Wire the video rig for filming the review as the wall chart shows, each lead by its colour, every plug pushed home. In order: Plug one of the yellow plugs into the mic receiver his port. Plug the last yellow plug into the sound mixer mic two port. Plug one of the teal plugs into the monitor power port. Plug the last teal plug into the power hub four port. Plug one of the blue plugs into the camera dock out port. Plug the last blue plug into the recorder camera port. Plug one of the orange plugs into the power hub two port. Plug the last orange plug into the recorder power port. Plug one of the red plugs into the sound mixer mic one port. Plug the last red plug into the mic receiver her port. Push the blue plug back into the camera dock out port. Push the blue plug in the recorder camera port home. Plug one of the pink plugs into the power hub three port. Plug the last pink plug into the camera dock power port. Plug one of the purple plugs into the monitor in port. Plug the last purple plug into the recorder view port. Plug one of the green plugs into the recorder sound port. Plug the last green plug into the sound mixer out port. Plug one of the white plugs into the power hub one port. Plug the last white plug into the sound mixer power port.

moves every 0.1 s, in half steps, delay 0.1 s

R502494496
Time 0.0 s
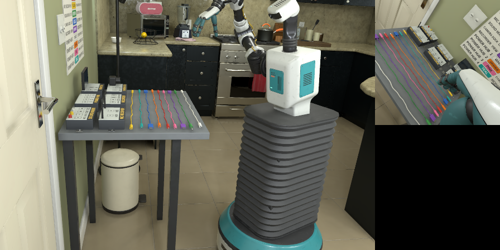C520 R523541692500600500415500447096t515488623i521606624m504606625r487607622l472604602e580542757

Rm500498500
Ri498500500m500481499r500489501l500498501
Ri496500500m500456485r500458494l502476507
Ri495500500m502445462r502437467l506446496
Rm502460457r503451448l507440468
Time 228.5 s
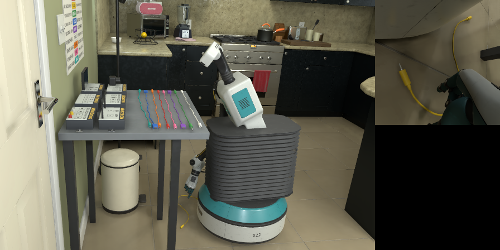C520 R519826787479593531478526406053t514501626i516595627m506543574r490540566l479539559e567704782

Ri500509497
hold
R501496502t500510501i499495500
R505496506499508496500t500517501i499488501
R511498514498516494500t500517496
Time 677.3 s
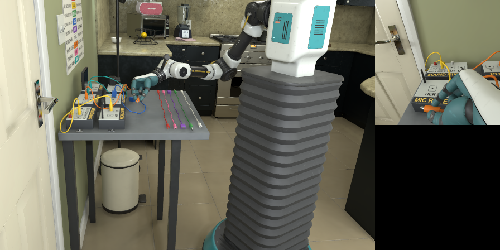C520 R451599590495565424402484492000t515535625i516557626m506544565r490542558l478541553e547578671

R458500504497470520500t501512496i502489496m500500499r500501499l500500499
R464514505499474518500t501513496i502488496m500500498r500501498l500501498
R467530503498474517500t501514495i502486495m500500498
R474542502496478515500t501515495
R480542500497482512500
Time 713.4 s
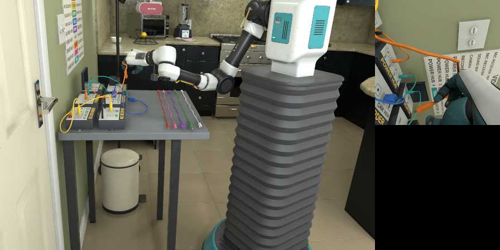C520 R437578627463560571409463483014t515526624i516567625m506543575r490540566l478539560e541586634

hold
R503496498 B499508500
B498521500
B498535501
B497546501
B497554501
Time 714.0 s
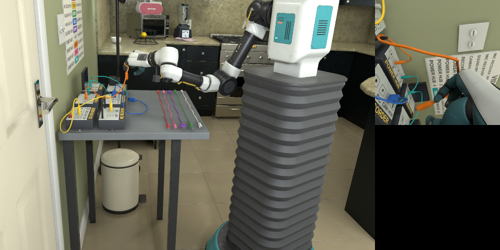C520 R441579622463560571408463483014t515526624i516567625m506543575r490540566l478539560e546586627

B497557501
B497555501
B497547501
B497537501
B498523501
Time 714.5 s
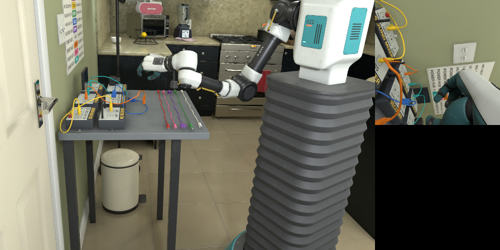C520 R459578598462560571409463482014t515526624i516567625m506543575r490540566l478539560e563586606

hold
hold
hold
hold
hold
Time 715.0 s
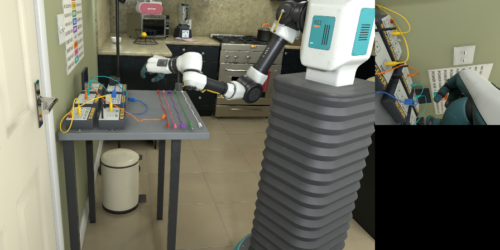C520 R462579595462560571409463482014t515526624i516567625m506543575r490540566l478539560e566586602

hold
hold
hold
hold
hold
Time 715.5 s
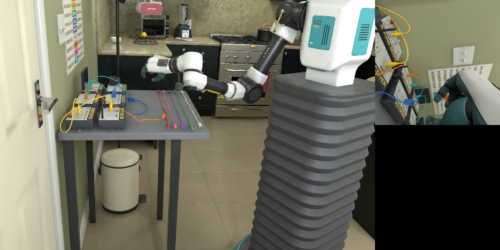C520 R462578594462560571409463482014t515526624i516567625m506543575r490540566l478539560e566586601

R503496498
hold
hold
hold
hold
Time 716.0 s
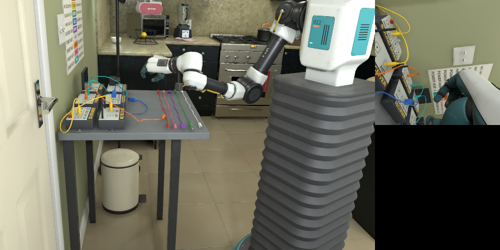C520 R462578594462560571409463482014t515526624i516567625m506543575r490540566l478539560e566586601

hold
hold
R502498499
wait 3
B501500499
B503499497
B503498496
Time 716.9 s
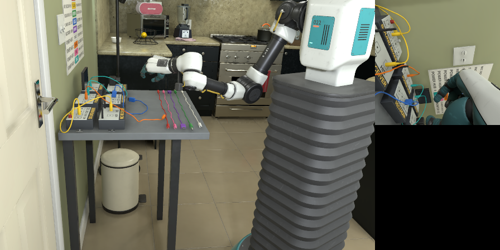C520 R462578594462560571409463482014t515526624i516567625m506543575r490540566l478539560e566586601

hold
hold
hold
hold
hold
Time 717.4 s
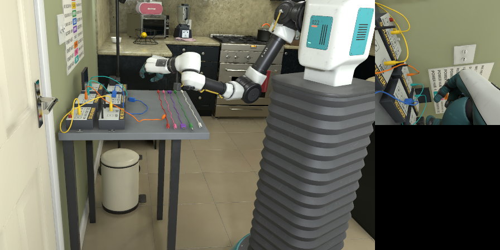C520 R462578595463560571409463483014t515526624i516567625m506543575r490540566l478539560e566586602

hold
hold
R503498498499494496500
R505500496498486491500
R504502495498478487500
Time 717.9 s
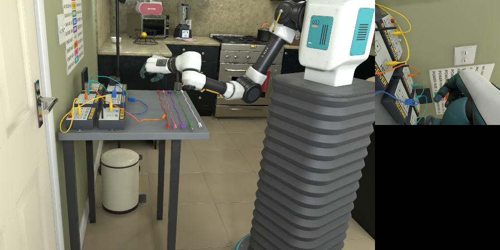C520 R462579595462561570408465481014t515526624i516567625m506543575r490540566l478539560e566586602

R504504495498472484500
R504504492498468481500
R506504491497466480500
R506504491497464480500
R504506492497466480500
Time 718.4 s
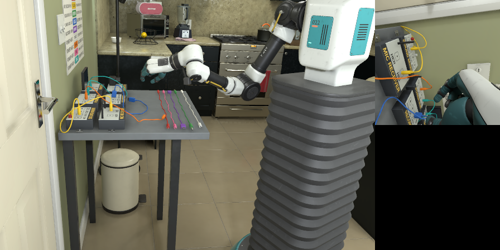C520 R462581592455569557413480456014t515526624i516567625m506543575r490540566l478539560e566585613

R502506493496466478500
R504506492496466478500
R504506492496464478500
R503506490496464478500
R501506492496466478500
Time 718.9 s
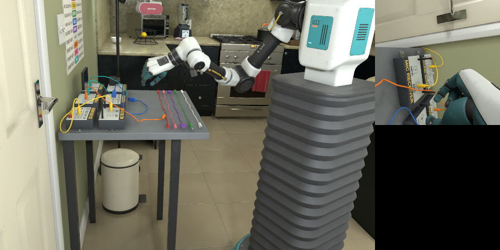C520 R462584591454578543425492434014t515526624i516567625m506543575r490540566l478539560e562580625

R501506492496466478500
R501506492496466478500
R501506492496464478500
R500506490494466479500
R500506490494466479500
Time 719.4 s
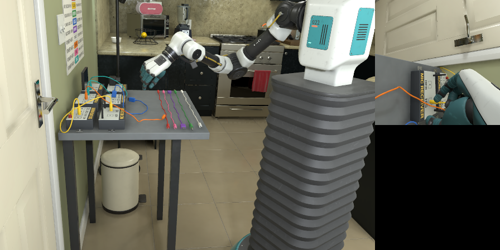C520 R462586588459587528447502415014t515526624i516567625m506543575r490540566l478539560e555569639

R500506490496466478500
R501506492496464478500
R500506490496464478500
R500508490497466480500
R500508490497466480500
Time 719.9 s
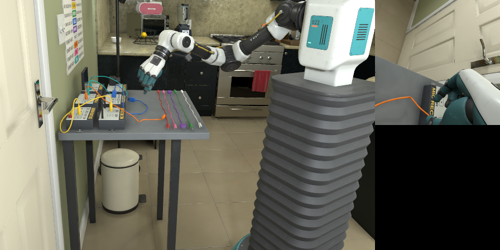C520 R462589586469594514475506403014t515526624i516567625m506543575r490540566l478539560e549561641

R500506490496466478500
R500506490496464478500
R500506490496464478500
R500508490497466480500
R500508490499466478500
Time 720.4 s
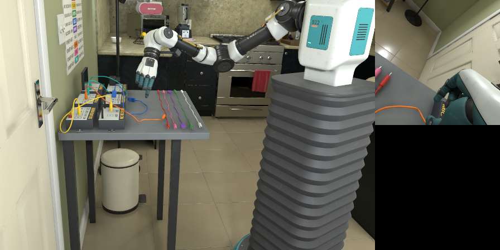C520 R462592583484599504506505400014t515526624i516567625m506543575r490540566l478539560e540560630

R500520490499466478500
R500534490498468481500
R502556493498476487500
R504570495500486493500
R504568499
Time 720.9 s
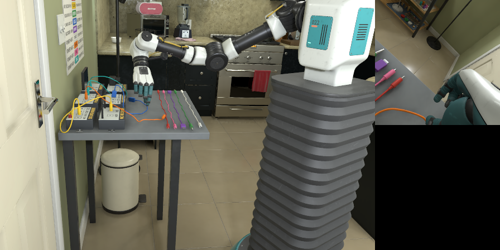C520 R462602581499600499532500405014t515526624i516567625m506543575r490540566l478539560e531555612

R504550499
R504526502
R504506499500500500500
hold
hold
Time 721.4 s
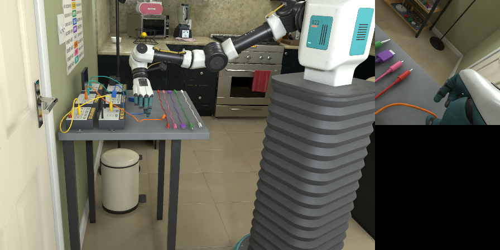C520 R462611581500600500533500406014t515526624i516567625m506543575r490540566l478539560e530555607

hold
hold
hold
R506494501
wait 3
R503510500
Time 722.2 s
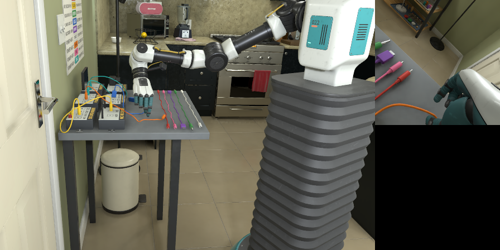C520 R462611581500600500533500405014t515526624i516567625m506543575r490540566l478539560e530555607

R504522502
R506524501
R506518501501500502500
R506514501
R506512501
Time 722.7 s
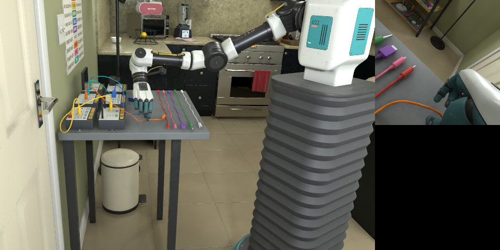C520 R462616581500600500533500405014t515526624i516567625m506543575r490540566l478539560e529554605

hold
hold
R504496499
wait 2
Rt500505500i500497500
hold
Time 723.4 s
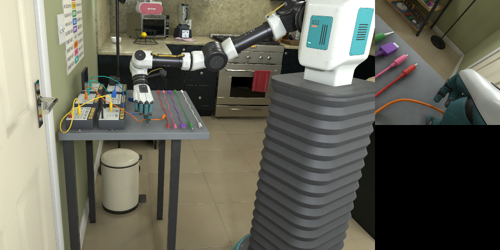C520 R462618582500600500533500405014t515526624i516567625m506543575r490540566l478539560e529554604

Rt500505500
Rt500504500i500497500
Rt500504500
Rt500504500i500497500
Rt500504500i500497500
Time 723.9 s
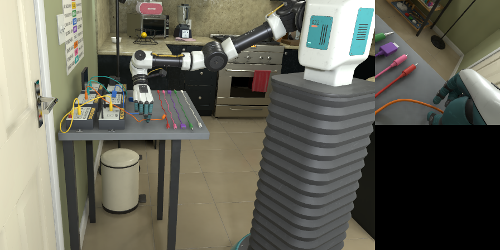C520 R462618582500600500533500405004t515534624i516562625m506543575r490540566l478539560e529554604

Rt500504500i500497500
Rt500504500i500497500
Rt499504500i500497500
Rt499504500i500496500
Rt499504500
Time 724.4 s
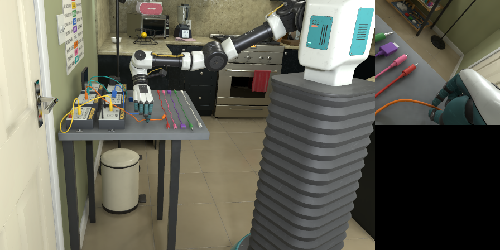C520 R462618582500600500533500405000t515540624i516558625m506543575r490540566l478539560e529554604

Rt500505500i501496500
Rt500506500i501495500
Ri501494500
Rt500506499i501492499
Ri501491498
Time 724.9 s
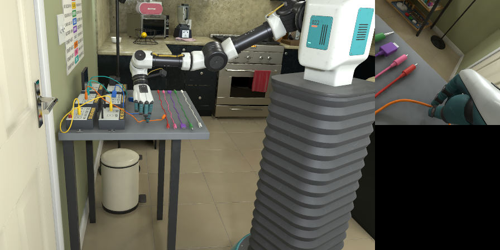C520 R462618582500600500533500405000t515541626i516556627m506543575r490540566l478539560e529554604

Rt500513496i501490497m500500499r500501500l501500499
Rt501525491i503480492m500500497r500501498l501500497
Rt503535485i506470485r500500497
Rt503536484i505468484m500500497r500500497l501500497
Rm500500497r500500497l501500497
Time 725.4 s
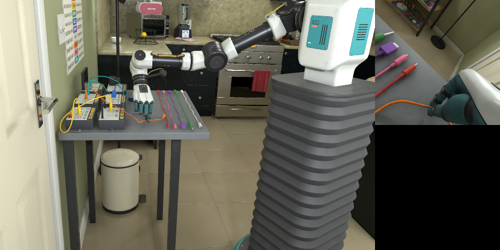C520 R462618582500600500533500405000t517542626i518555627m506543572r490540564l479539557e529554604

Rm500500497r500500497
Rm500500497r500500497l500500498
Rm500500497r500500497l500500498
Rm500500497l500500498
Rm500500497r500501498l500501498
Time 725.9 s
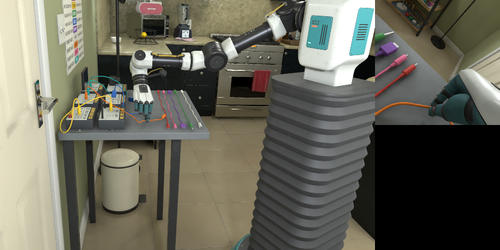C520 R462618582500600500533500405000t516542626i516555626m506544567r490540559l479539554e529554604

Rm500500497
Rr499501498l500501499
R504492499m500501498r499501499l500501499
R504482499500504500500
R503470500500510500500m500501499r500501499l500501499
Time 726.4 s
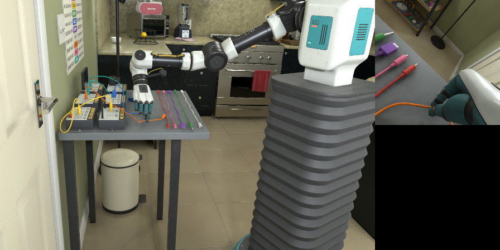C520 R462617582500600500532500405000t516542626i516555626m506544563r490541557l478541552e529554604

R504462502500512500500r500501499
R504460502500512500500r500502499
R504460499500512500500
R504462499500512500500
R503462500500512500500
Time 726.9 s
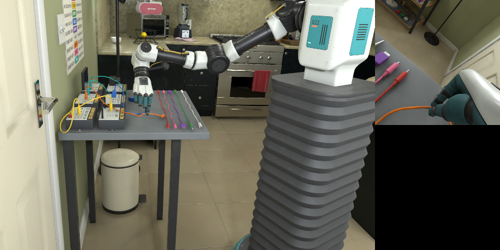C520 R462609582500600500523500403000t515542626i516555626m506545563r490543556l478542551e532558611

R501464502500512500500
R501464502500512500500
R502464503499514498500
R501468502497514500500
R501472504500514500500
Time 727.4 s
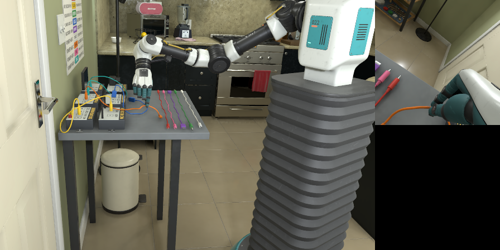C520 R462601582500600500512500401000t515542626i516555626m506545563r490543556l478542551e534558617

R501476504500514500500
R501478504500516500500
R501480504500516500500
R501480504500516500500
R501480504500514500500
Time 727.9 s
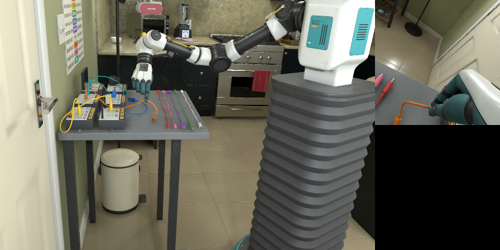C520 R461597583501600500499500400000t515542626i516555626m506545563r490543556l478542551e535558622

R501480504500514500500
R501480504498516501500
R499480506498516501500
R499482506500516500500
R500480503500514500500
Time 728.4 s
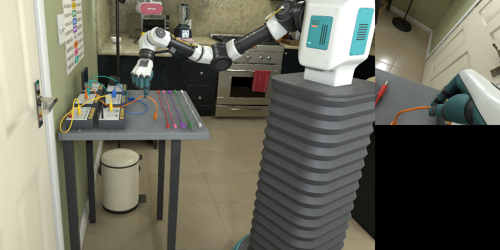C520 R461593585500600499486500401000t515542626i516555626m506545563r490543556l478542551e537558627

R501482504500516500500
R499480506501516502500
R499480506501516502500
R501480504500514500500
R501482504500514500500
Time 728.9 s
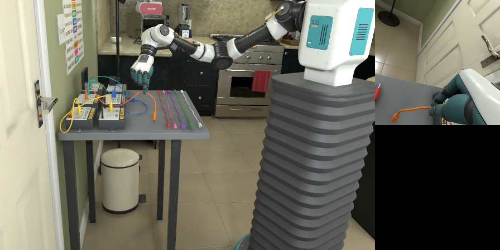C520 R460589586500600500473500404000t515542626i516555626m506545563r490543556l478542551e538557631

R499482506500516500500
R499480506500516500500
R501480504500516500500
R501482504500516500500
R501482504500516500500
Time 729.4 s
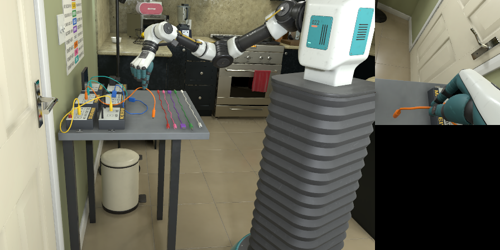C520 R459585588500600500460500408000t515542626i516555626m506545563r490543556l478542551e539556635

R499484506500514500500
R499484506500514500500
R499488508500514500500
R499488508501516502500
R499490508501516502500
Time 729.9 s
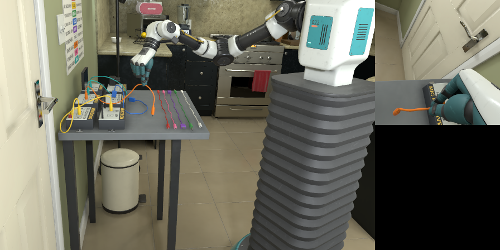C520 R458582589500600500449500414000t515544625i517552626m506545563r490543556l478542551e541554638

R499490508500516500500
R498494511500514500500
R498496511500514500500
R498496511500516500500t504533485
R498496511500516500500
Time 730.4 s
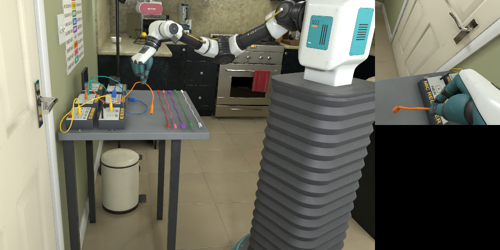C520 R457581592500600500438500421000t515544625i517553626m506545563r490543556l478542551e542553642

R498496514501516502500
R498498514501516502500
R500498513500516500500
R498496511500516500500
R498496511500514500500
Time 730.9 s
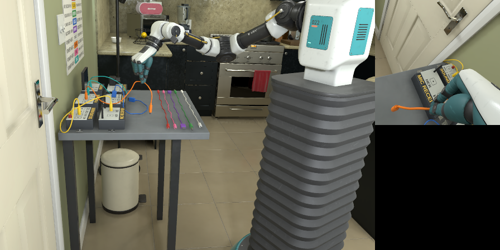C520 R456581596500600500428500431000t515544625i517553626m506545563r490543556l478542551e544552645

R497498512500514500500
R497498512500516500500
R498496511500516500500
R498496511500516500500
R498496511500514500500
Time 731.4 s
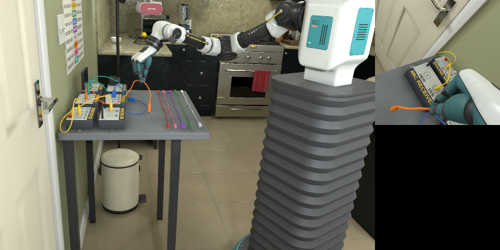C520 R455581599500600500419500441000t515544625i517553626m506545563r490543556l478542551e545551647

R497498512501516502500
R498498511501516502500
R500498513500516500500
R498496511500514500500
R497496512500516500500
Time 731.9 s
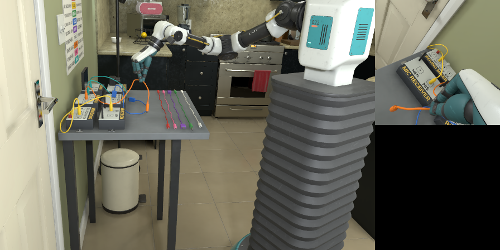C520 R454582602500600500412500452000t515544625i517553626m506545563r490543556l478542551e546550649

R498498511500516500500
R498498511500516500500
R498496511500514500500
R497496512500514500500
R498496514501516502500
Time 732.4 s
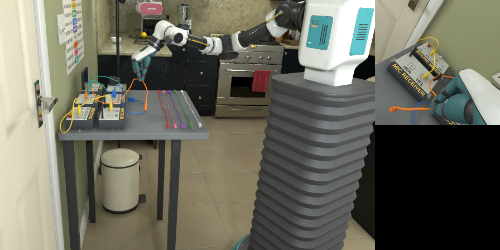C520 R453582605500600500407500464000t515544625i517553626m506545563r490543556l478542551e546550650

R497498512501516502500
R498496511500516500500
R498498511500516500500
R498496511500516500500
R498498511502514499500
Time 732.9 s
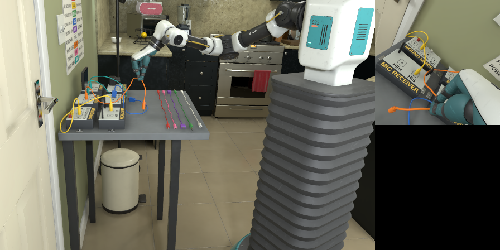C520 R452582609500600500403500477000t515544625i517553626m506545563r490543556l478542551e547550650

R498498511502512499500
R499498506500508500500
hold
hold
hold
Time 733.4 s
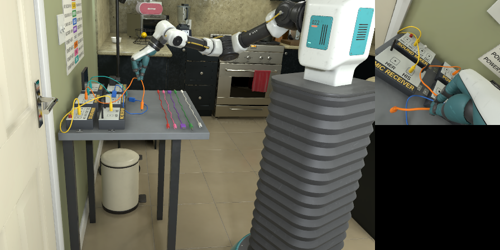C520 R451582611500600500401500484000t515544625i517553626m506545563r490543556l478542551e547551649

hold
hold
R500496497
hold
hold
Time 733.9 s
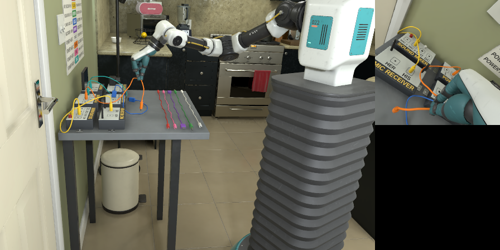C520 R451582610500600500401500484000t515544625i517553626m506545563r490543556l478542551e547551649

hold
R503494500
R500478503
R496462505
R493450508
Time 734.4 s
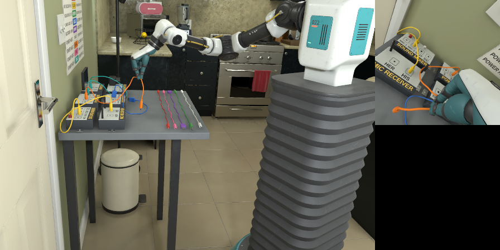C520 R451580611500600500401500484000t515544625i517553626m506545563r490543556l478542551e547550649

R494446509
R494446509
R494446509
R492446509
R493446510
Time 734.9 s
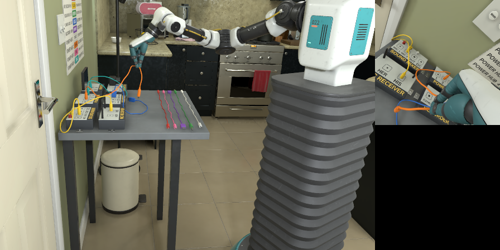C520 R449568614500600500401500484000t515544625i517553626m506545563r490543556l478542551e543544651

R494448509
R494446509
R493446508
R493448508
R493448508
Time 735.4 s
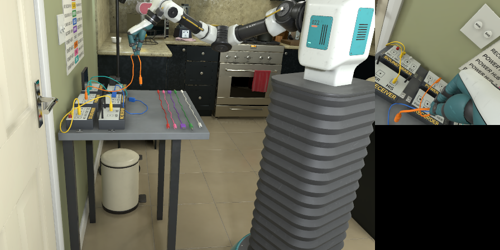C520 R446554616500600499401500484000t515544625i517553626m506545563r490543556l478542551e538540647

R494446509
R494446509501500502500
R494448509
R494446509
R494448509
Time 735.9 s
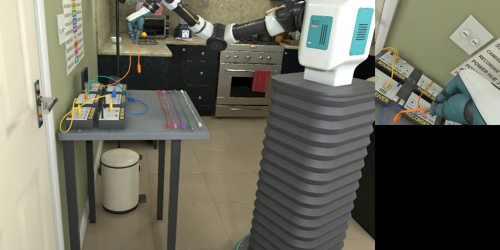C520 R444543619500600500401500484000t515544625i517553626m506545563r490543556l478542551e534538643

R493452508
R495458506
R500472503
hold
hold
